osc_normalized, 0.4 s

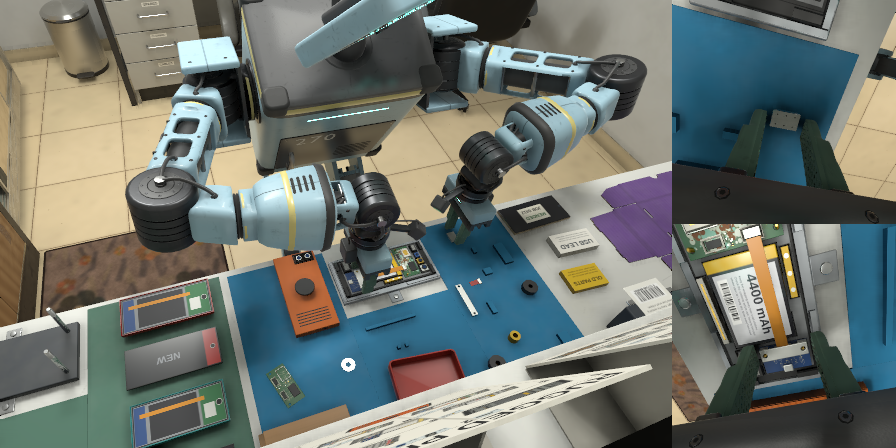R 440 -49 31, 0 0 -100, 100 2 0, 48. L 384 179 23, -1 -2 -100, -100 -4 1, 32. Base. Camera 882 -269 770, -60 22 -77, 30 95 4

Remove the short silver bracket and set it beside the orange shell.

[0.000, 0.000, -0.006, 0.000, 0.000, 0.000, 0.81, 0.097, -0.209, 0.222, -0.277, -0.007, 0.000, 1.00, 0.000, 0.000, 0.000]
